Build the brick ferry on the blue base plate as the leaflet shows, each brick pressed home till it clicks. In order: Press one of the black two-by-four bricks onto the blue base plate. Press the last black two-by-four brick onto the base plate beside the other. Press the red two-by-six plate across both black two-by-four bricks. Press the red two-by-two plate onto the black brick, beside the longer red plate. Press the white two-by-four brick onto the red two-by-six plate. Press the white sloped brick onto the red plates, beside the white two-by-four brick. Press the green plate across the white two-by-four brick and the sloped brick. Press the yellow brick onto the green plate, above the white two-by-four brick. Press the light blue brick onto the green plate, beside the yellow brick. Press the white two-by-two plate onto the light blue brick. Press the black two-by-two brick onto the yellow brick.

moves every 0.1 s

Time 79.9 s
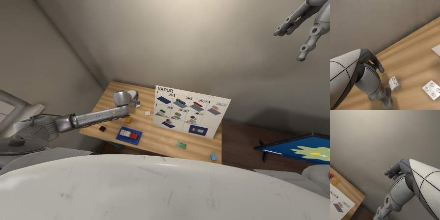C561 R586547329501600499509501600104t509490633i525612635m507613635r489613631e647543256 L443676358500600499494499400028t515480622i517419623m507453580r489457571e372605274 E506560

L500512503
L499508499
hold
hold
hold
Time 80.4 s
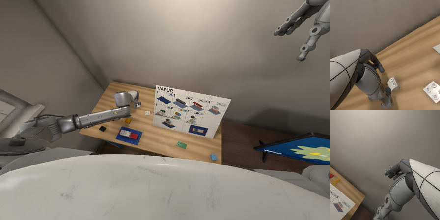C561 R586547329501600499509501600104t509490633i525612635m507613635r489613631e647543256 L443678359500600500494500400028t515480622i517419623m507453580r489457571e373607274 E506560

L500501498e514510507
Le520522497
Le526530491
Le530532489
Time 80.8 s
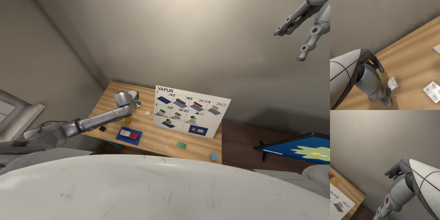C561 R586547329501600499509501600104t509490633i525612635m507613635r489613631e647543256 L443678359500600499494499400028t515480622i517419623m507453580r489457571e377614268 E506560

Le534532490
Le537531491
Le536526495
hold
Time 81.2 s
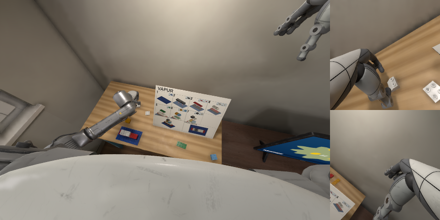C561 R586547329501600499509501600104t509490633i525612635m507613635r489613631e647543256 L443678359500600499493499400028t515480622i517419623m507453580r489457571e388627258 E506560

L500501498501499501500
hold
hold
hold
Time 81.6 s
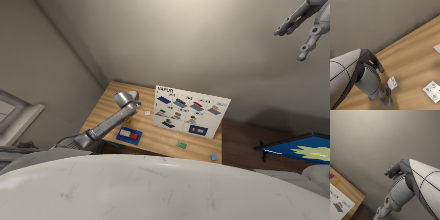C561 R586547329501600499509501600104t509490633i525612635m507613635r489613631e647543256 L443678359499600500494500400028t515480622i517419623m507453580r489457571e390628257 E506560

L499501499500504500500
L499500499500508500500
L499500499500512500500
L499500498500516500500
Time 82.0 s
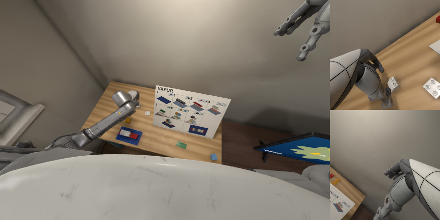C561 R586547329501600499509501600104t509490633i525612635m507613635r489613631e647543256 L443678359499600500483500401028t515480622i517419623m507453580r489457571e386625258 E506560

L499501498500519500500
L499501499500519499500
L499500499500519499500
L499500498500519499500
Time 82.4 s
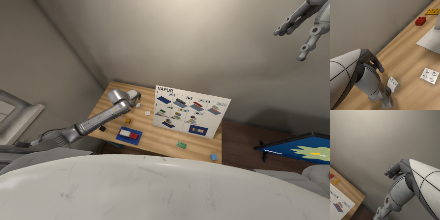C561 R586547329501600499509501600104t509490633i525612635m507613635r489613631e647543256 L443678359499600500456500410028t515480622i517419623m507453580r489457571e377617263 E506560

L499500498499519499500
L499501498499519500500
L499500499500519500500
L499500499500519499500
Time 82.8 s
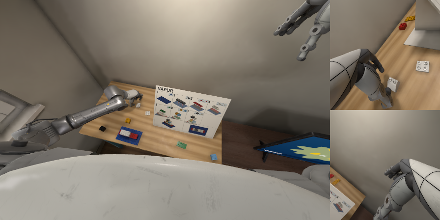C561 R586547329501600499509501600104t509490633i525612635m507613635r489613631e647543256 L443678359499600500432500426028t515480622i517419623m507453580r489457571e371606270 E506560

L499500498499519499500
L499500498499519500500
L500500498500519500500
L500500498500519500500
